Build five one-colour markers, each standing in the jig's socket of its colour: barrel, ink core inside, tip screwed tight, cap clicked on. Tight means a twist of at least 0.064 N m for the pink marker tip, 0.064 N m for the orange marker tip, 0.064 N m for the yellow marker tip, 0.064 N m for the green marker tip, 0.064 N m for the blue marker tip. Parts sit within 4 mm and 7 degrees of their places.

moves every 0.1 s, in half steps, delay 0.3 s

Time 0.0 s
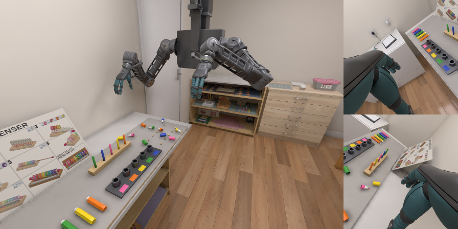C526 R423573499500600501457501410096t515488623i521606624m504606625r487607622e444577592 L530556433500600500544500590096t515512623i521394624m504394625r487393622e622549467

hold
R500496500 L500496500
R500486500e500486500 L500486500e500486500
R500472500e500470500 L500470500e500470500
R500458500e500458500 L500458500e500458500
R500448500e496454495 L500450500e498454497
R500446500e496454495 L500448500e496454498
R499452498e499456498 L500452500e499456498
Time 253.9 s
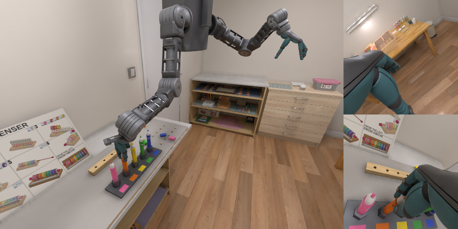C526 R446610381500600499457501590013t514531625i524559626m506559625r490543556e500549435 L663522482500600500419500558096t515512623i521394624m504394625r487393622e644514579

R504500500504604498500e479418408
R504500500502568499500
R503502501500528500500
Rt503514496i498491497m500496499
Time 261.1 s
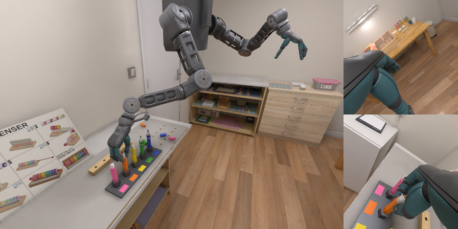C526 R446610381501600500434501425013t515532624i524560625m506560625r490541557e538541438 L663522482500600500419500558096t515512623i521394624m504394625r487393622e644514578

R501500497503558501500r500501499
R501500497503532501500
R497502499503520501500t500512496i499495498m500494497
R499500498500518500500t500510497i499496499m501495498
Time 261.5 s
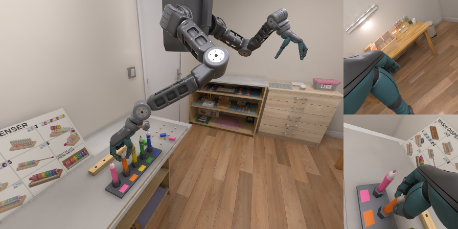C526 R446610381501600499403500474013t515532624i524560625m506559625r490542556e543515413 L663522482500600500419500558096t515512623i521394624m504394625r487393622e644514578

R499500498500518500500
R500500500500516500500
R500500500502516499500e452440454
R500502504502518499500e447444459
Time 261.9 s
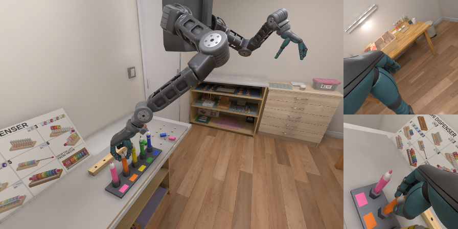C526 R446610381500600500401500488014t515531624i524561625m507560625r490543556e538505404 L663522482500600500419500558096t515512623i521394624m504394625r487393622e644514578

R499500498500516500500e460462472
R498500496498514501500
R499500498500516500500e543552535
R501502502502518499500e547560542
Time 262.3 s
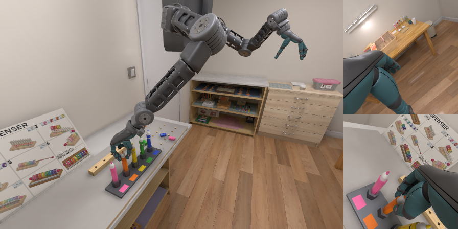C526 R446610380500600500400500499014t515531624i524560625m507560625r490543556e529494396 L663522482500600500419500558096t515512623i521394624m504394625r487393622e644514578

R501502502502518499500
R500502500499534498500e524558537
R502502499499556498500t501512497e516572543
R503502501500574500500t502513496i499495498m499493497
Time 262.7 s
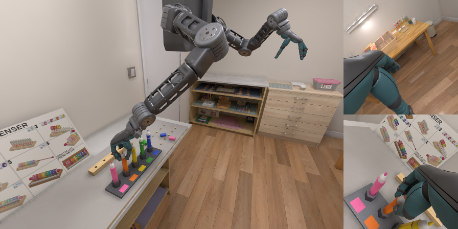C526 R446610380500600500401500511014t515531624i523560625m507560625r490543556e536504402 L663522482500600500419500558096t515512623i521394624m504394625r487393622e644514579

R503502501500590500500t502515496i499494498
R501502502502604499500
R501502502502612499500
R500502500502614499500
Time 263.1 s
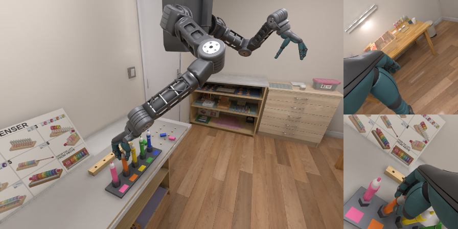C526 R447611381500600499417501556014t515531624i523560625m506560625r490543556e535515407 L663522482500600500419500558096t515512623i521394624m504394625r487393622e644514578

R502502499499614498500e398510477
R503502501499614498500e401522492
R503502501501612497500e405518496
R503502501501610497500
